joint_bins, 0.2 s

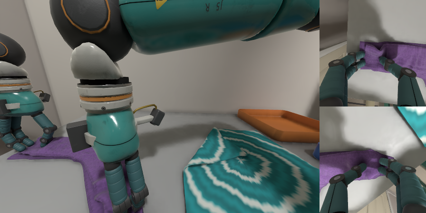R joints 108 21 -86 108 -96 79 67, 318 87 18, 0 1 -100, -73 -68 0, 27, tips 0 -23 145, 12 23 146, -12 20 146. L joints 91 96 -90 115 -89 65 -39, 412 382 19, -1 0 -100, 19 -98 0, 32, tips 0 24 145, 12 -26 147, -12 -24 146. Torso joints 426. Base. Head 6 17. Camera 194 9 205, 95 10 -29, 10 -99 0

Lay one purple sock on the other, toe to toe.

128 128 128 128 128 128 128 11 128 139 124 128 119 126 128 121 126 128 128 128 128 128 128 128 24 128 116 125 128 138 126 128 138 126 128 128 128 128 128 128
